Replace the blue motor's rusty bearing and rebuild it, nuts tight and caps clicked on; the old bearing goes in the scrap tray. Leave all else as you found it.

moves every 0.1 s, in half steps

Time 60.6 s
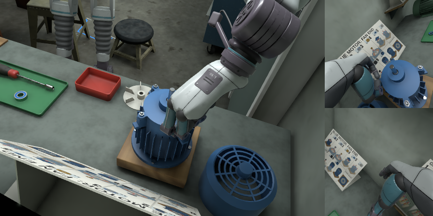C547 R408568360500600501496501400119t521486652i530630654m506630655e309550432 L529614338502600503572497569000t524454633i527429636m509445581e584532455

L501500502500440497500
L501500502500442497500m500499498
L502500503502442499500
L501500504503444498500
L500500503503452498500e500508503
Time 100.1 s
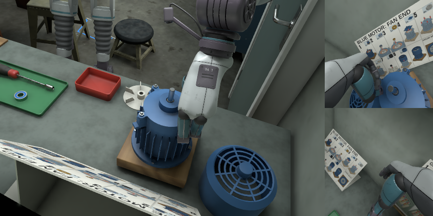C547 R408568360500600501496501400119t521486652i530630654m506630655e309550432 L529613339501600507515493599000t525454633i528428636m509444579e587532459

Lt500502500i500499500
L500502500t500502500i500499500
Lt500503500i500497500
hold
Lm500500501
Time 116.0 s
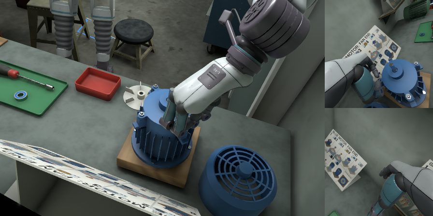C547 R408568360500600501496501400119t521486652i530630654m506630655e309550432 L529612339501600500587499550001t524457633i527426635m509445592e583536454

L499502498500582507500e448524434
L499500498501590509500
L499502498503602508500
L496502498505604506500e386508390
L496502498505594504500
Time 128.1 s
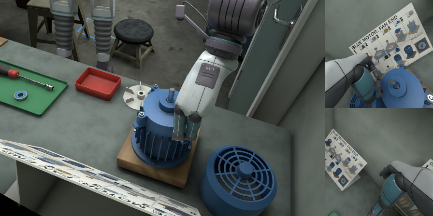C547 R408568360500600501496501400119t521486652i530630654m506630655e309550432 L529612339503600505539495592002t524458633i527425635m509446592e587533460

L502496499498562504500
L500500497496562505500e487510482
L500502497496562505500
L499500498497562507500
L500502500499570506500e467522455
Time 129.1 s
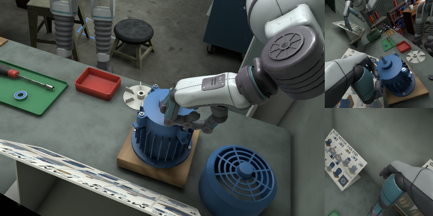C547 R408568360500600501496500400119t521486652i530630654m506630655e309550432 L529612338494600500596506474002t524458633i527425635m509445593e566542435

L494506499506586501500e390496409
L496504501506564498500
L498500501505544496500
L501502502503522498500
L501502502503508498500
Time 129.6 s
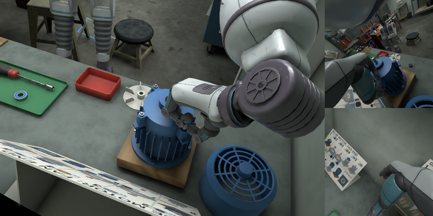C547 R408568360500600501496501400119t521486652i530630654m506630655e309550432 L528613338493600505570509429002t524458633i527425635m509445593e547542420

hold
L500502500500500497500
hold
hold
Lt500498500i500502500
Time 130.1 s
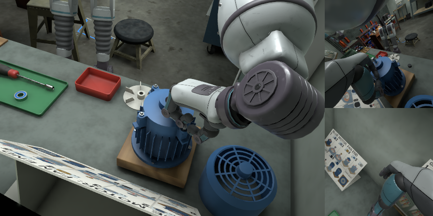C547 R408568360500600501496501400119t521486652i530630654m506630655e309550432 L528613338494600506570508429002t524458633i527426635m509445593e546542420

Lt500495500i501505500
hold
Lt500496500i500502500
Lt500497500i500500499
Lt500499498i500504498m500500499
Lt501496497i501507497m500501496
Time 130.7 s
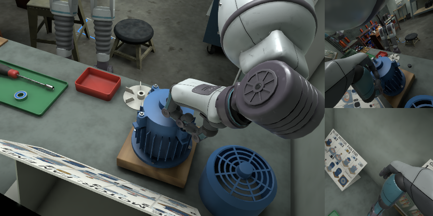C547 R408568360500600501496501400119t521486652i530630654m506630655e309550432 L528613338494600506570508429000t524453633i527428636m509445592e546542420

Lt501495496i501508496
Lt501493496i501508496m500500496
Lm500500496
Lm500500496
L502500499500494500500m500500496
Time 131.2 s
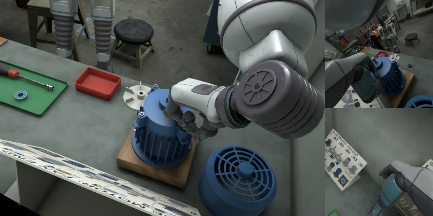C547 R408568360500600501496501400119t521486652i530630654m506630655e309550432 L528613339494600506570508429000t524454633i527429636m509446585e546542420

L502500499500480500500m500500496
L502502499499448498500
L503502500498416497500i502509496m500500496e602502577
L506502501496396495500
L506500501496390495500
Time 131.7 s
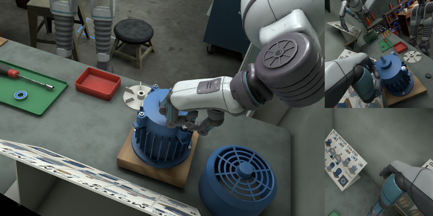C547 R408568360500600501496501400119t521486652i530630654m506630655e309550432 L528613338497600501599503487000t524454633i528429636m509446580e565542434

L504500502498398494500m500499498e599484604
L503500500499408496500
L503500500499416496500e559464571
L504500502499426498500
L504500502499434498500
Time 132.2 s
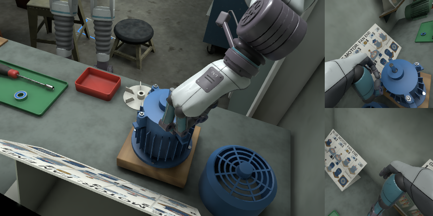C547 R408568360500600501496501400119t521486652i530630654m506630655e309550432 L529613339502600502579497562000t524454632i528429636m509445578e583535454

L503502500500438497500e523472528
L501500502502440496500
L501500502503440498500
L502502503502440499500e508496514
L502500503500446497500e505514511
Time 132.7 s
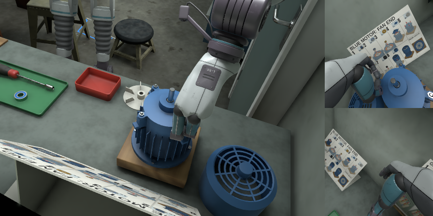C547 R408568360500600501496501400119t521486652i530630654m506630655e309550432 L529612339501600506534494594000t524454633i528429636m509445578e587530459

L502500503500454497500
L501504502502468499500
L501500502
L501500502499496498500
Lt501494497i501508495
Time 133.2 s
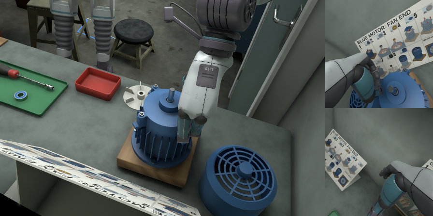C547 R408568360500600501496501400119t521486652i530630654m506630655e309551432 L529613339501600507515493599000t524454633i528429636m509445578e587532459

Li501509495
hold
hold
Lt501496499i501504498
L500500500500502500500t500499500i501500500
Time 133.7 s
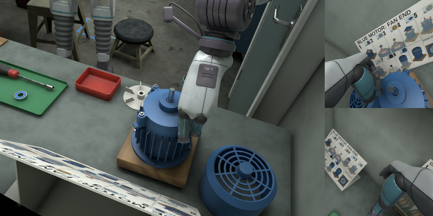C547 R408568360500600501496501400119t521486652i530630654m506630655e309551432 L529612339501600507515493599000t524454633i527429636m509445578e587532459

L500500500500508500500t500501500i500499500
L500500500500518500500
L500498500498536501500t500502500i500498500
L500496500497554502500t500502500i500498500
L502494499497560502500t500502500i500497500m500501504
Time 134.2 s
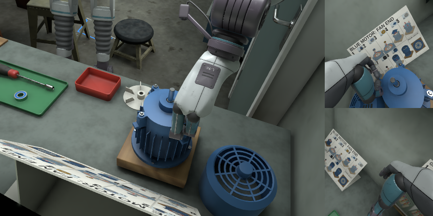C547 R408568360500600501496501400119t521486652i530630654m506630655e309551432 L529612339503600504545495589000t524456633i527427636m509445578e587533460

L502496499496562505500t500502500i499498500m500501508
L499498498496564505500m500502509
L498502497496564505500m500500508e479544478
L498504497497564507500i500500499m500500506e471564474
L500508500499564506500m500499505e464566467
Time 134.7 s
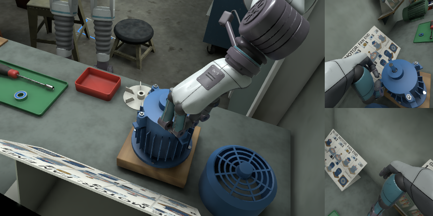C547 R408568360500600501496501400119t521486652i530630654m506630655e309550432 L529612338500600499587500549001t524457633i527425635m509446591e583542456

L502510499499562506500e457546457
L500506497501544504500
L499502498501520502500
hold
hold
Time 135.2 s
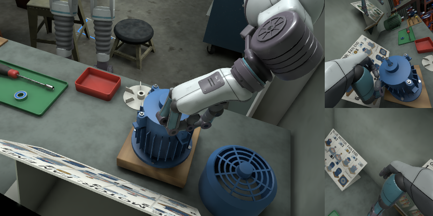C547 R408568360500600501496501400119t521486652i530630654m506630655e309550432 L529613338498600499597502524001t524457633i527425635m509446593e577548449

hold
L500500500
hold
hold
hold
L501498502
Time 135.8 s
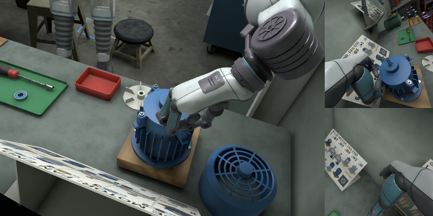C547 R408568360500600501496501400119t521486652i530630654m506630655e309550432 L529613338498600499597502524001t524457633i527425635m509446593e577548449

Lt500496500i500504500
L500498500
Lt500496500i500505500
Lt500497500i500500501
L500500500500498500500t500502500i500501500
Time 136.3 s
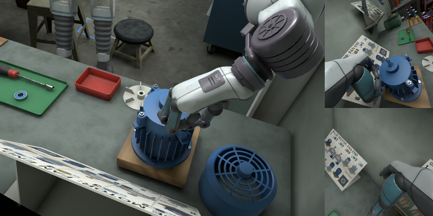C547 R408568360500600501496501400119t521486652i530630654m506630655e309550432 L529613338498600499597502524000t524454633i527429636m509446593e577548449

L501500502500494500500t501499499i501503498m500500499
L501500502500484497500t501496498i501506497m500500496
L500500500502458496500i501506497
L501500502504434495500t500495498m500500496
L501500502502426496500t500494497i501507497m500500496
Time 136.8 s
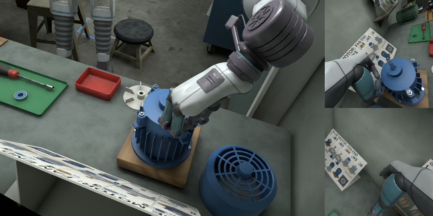C547 R408568360500600501496501400119t521486652i530630654m506630655e309550432 L529613338501600502586499552000t525454633i527429636m509446589e582546455

L501502502501430494500t500493497m500500496
L501502502502434496500i502508496m500500496e524474527
L501502502500442497500m500500496
L500502503500452497500
L500500503502466499500i501508496m500500496
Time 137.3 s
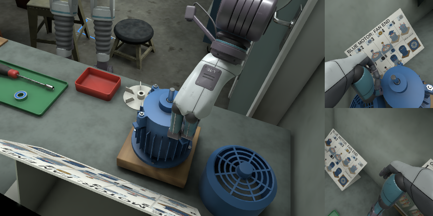C547 R408568360500600501496501400119t521486652i530630654m506630655e309551432 L529612339502600505544495590000t524454633i528429636m509445582e587541461

L498500501500478500500
L498500501500484500500
L501500502502488499500t501493496m500499498
L500498503502490499500
L498498501500490500500
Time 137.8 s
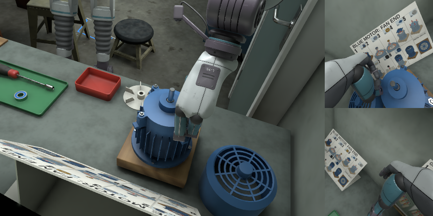C547 R408568360500600501496501400119t521486652i530630654m506630655e309551432 L529612339502600506529494595000t524454633i527429636m509445579e587541461

hold
L500500503500498500500
L500500503500498500500
hold
L498500501502498499500
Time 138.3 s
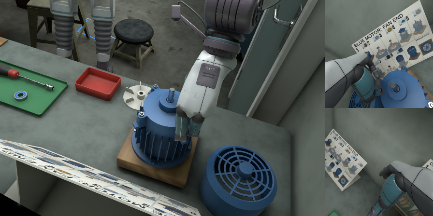C547 R408568360500600501496501400119t521486652i530630654m506630655e309551432 L529612339501600506526494596000t524454633i527429636m509444578e587541462

L498500501502496499500
hold
L500498503500498500500
L500498503500498500500
L500498503499496498500
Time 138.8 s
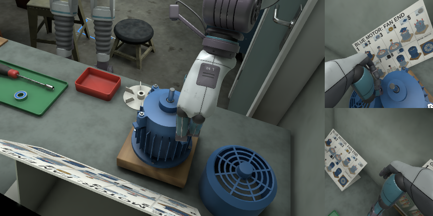C547 R408568360500600501496501400119t521486652i530630654m506630655e309551432 L529612339501600507523493597000t524454633i527429636m509444578e587541461

L500498500499496498500
L500496500500494500500
L500492500500492500500
L500490500500492500500
L498490501500494500500
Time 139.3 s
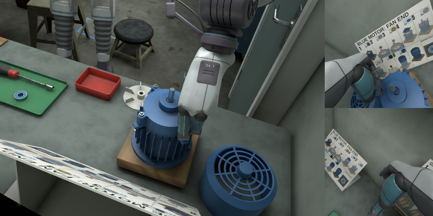C547 R408568360500600501496501400119t521486652i530630654m506630655e309551432 L529610339501600507517493598000t524454633i527429636m509444578e587540461

L498490501500496500500
hold
hold
L502500499
hold
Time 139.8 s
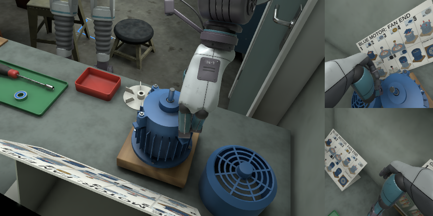C547 R408568360500600501496501400119t521486652i530630654m506630655e309551432 L529609339501600507515493599000t524454633i527429636m509444578e587540461

hold
hold
hold
L501478502500498500500
L503458508e507480507
L512450523500496500500e516472523
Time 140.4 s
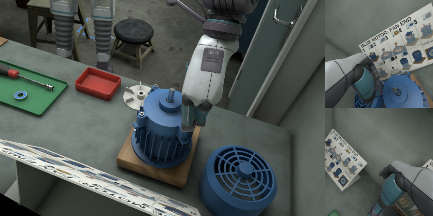C547 R408568360500600501496501400119t521486652i530630654m506630655e309551432 L529603340501600506514493599000t524454633i527429636m509444578e588538462

L524458544500494500500
L538480566498492501500
L547506582498490501500
L549528585498488501500
L545540583498486501500
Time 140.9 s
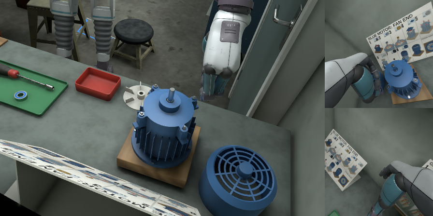C547 R408568360500600501496501400119t521486652i530630654m506630655e309550432 L540603360500600504505496600000t524454633i527429636m509444578e597533481

L543554580500484500500
L541562574499486498500
L537570569498486501500
L535576566498484501500
L533582560497486500500
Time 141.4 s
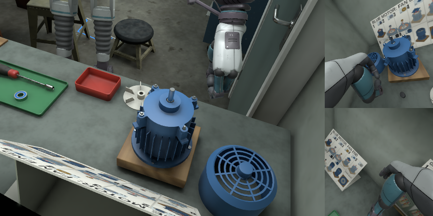C547 R408568360500600501496501400119t521486652i530630654m506630655e309550432 L551621379500600502490498600000t524454633i527429636m509444578e602529498

L530586552497486500500
L524592544497486500500
L519596536499488498500
L513596528499490498500
L510590517499492498500
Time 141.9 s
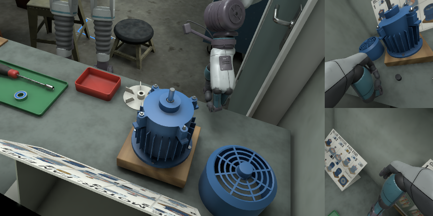C547 R408568360500600501496501400119t521486652i530630654m506630655e309550432 L556646389500600501479499598000t524454633i527429636m509444578e602533500

L504576509e492524476
L500558503
L500536497497498500500
L500528503500498500500
L501510502
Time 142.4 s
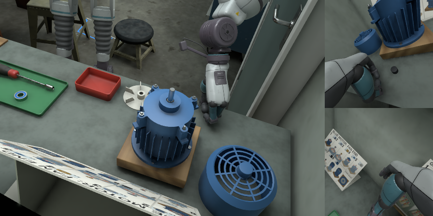C547 R408568360500600501496501400119t521486652i530630654m506630655e309550432 L556658389500600500478500597000t524454633i527429635m509444578e601538496

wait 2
L500504500t502494498i501505498
L500502500t500498499i500502499
L500500500t500501500i500499500
hold
Lt500502500i500498500
hold
Lt500502500i499497500
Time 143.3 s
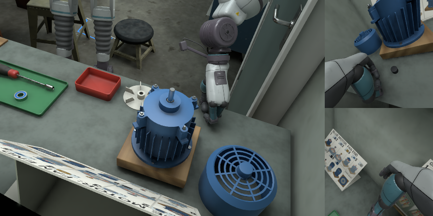C547 R408568360500600501496501400119t521486652i530630654m506630655e309550432 L557658389500600500478500598000t524456633i527428635m509444578e601538496

Li499497500
Li500498500
hold
L500498500i500501500
L498480501
L498456501m500501505
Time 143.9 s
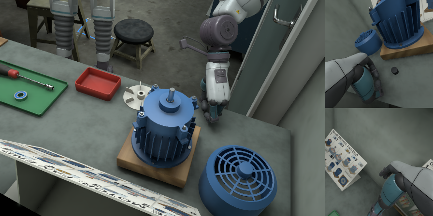C547 R408568360500600501496501400119t521486652i530630654m506630655e309550432 L556655389500600500478500597001t524457633i527426635m509444578e601537496

L496430498m500502509
L491412494497502500500i500499500m500502509
L481404491t500501500m499500508
L469402488497502500500m499499506
L458406483497502500500
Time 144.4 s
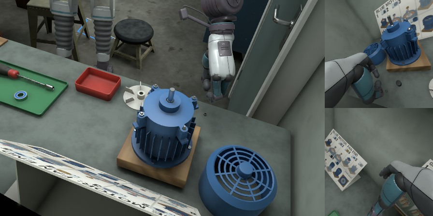C547 R408568360500600501496501400119t521486652i530630654m506630655e309550432 L551631387501600497479503598002t524458633i527425635m508446591e603529503

L449412477497502500500
L440420472497502500500m500500501
L431426469497502500500
L423434469497504500500
L420442464496504498500e486518443
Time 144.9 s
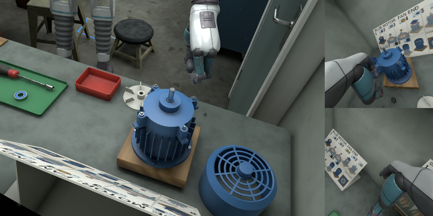C547 R408568360500600501496501400119t521486652i530630654m506630655e309550432 L533610379501600494481506598002t524458633i527425635m508446592e602530496

L418456465496502498500e482520434
L421466466e480522431
L437486474
L457500482
L480502490498500501500
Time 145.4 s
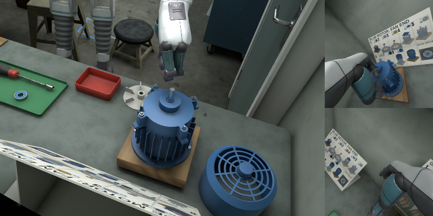C547 R408568360500600501496501400119t521486652i530630654m506630655e309550432 L517605372502600493482508598002t524458633i527425635m508446592e597536481

hold
hold
hold
hold
L499502498
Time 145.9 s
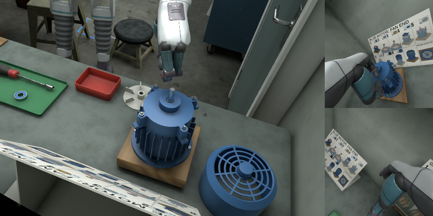C547 R408568360500600501496501400119t521486652i530630654m506630655e309550432 L517605372501600492482508598002t524458633i527425635m508446592e596536480

hold
hold
hold
L499502498500516500500
L494504495502532499500
L491510491503550500500
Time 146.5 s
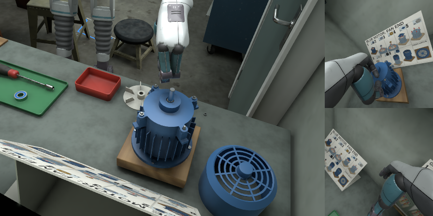C547 R408568360500600501496501400119t521486652i530630654m506630655e309550432 L516605372501600492493508599002t524458633i527425635m508446592e597536481

L490512490503562500500
L490512490503564500500e504482505
L492510489504562502500e501482494
L493508490504560502500
L495510494504558499500
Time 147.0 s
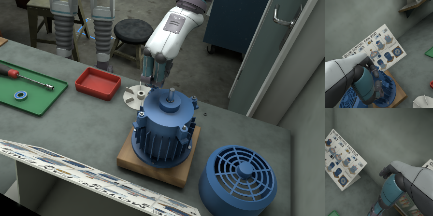C547 R408568360500600501496501400119t521486652i530630654m506630655e309551432 L513609369499600496549504587002t524458633i527425635m508446592e597533481

L498504494503558498500
L496506495504560499500
L495508496504562499500
L496508498503564498500
L497508500503562498500
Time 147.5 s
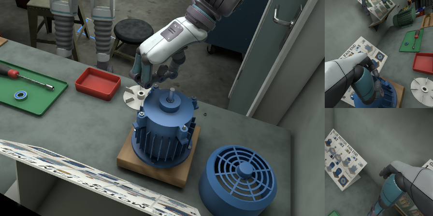C547 R408568360500600501496501400119t521486652i530630654m506630655e309550432 L512610369501600498588500548002t524458633i527425635m508446592e594536473

L497508500505558496500e474512450
L499512498505544496500
L499514498503524498500
L498516501503510500500
hold
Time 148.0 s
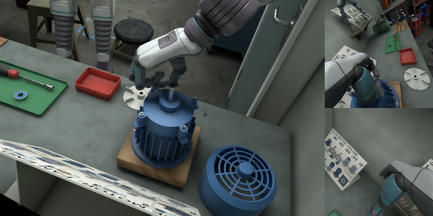C547 R408568360500600501496501400119t521486652i530630654m506630655e309550432 L512614368502600500599498517002t524458633i527425635m508446592e589539465

hold
hold
hold
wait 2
L503502500t500498500i500502500
L504502502t500495500i500505500
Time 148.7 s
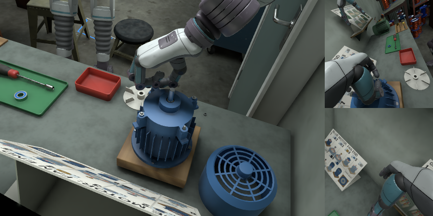C547 R408568360500600501496501400119t521486652i530630654m506630655e309550432 L512614368502600500599498516002t524458633i527425635m508446592e589539465

L504500502
Li500501500
Lt501499499i501503498
Lt501492495i502511494m500500498
L501502502500494500500t503483490i504520488m500500496
